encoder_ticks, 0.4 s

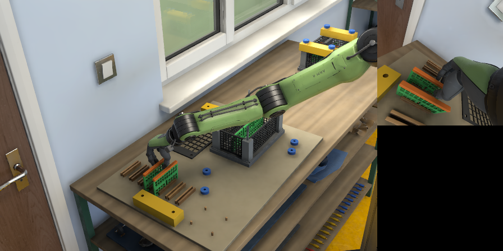R joints 33 46 46 -69 66, 478 -690 83, 0 -8 -100, 3 -100 8, 26, tips 15 26 124, 24 67 125, 7 68 125, -10 40 66. Torso joints 779. Base. Camera 1310 206 1037, -62 -56 -55, -64 77 -6
2422,2570,2567,1268,2799,26,15,26,124,24,67,125,7,68,125,-10,40,66,779,0,0,2048

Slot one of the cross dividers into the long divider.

2419,2570,2569,1268,2800,16,15,32,124,24,63,125,7,63,125,-10,40,67,779,0,0,2048
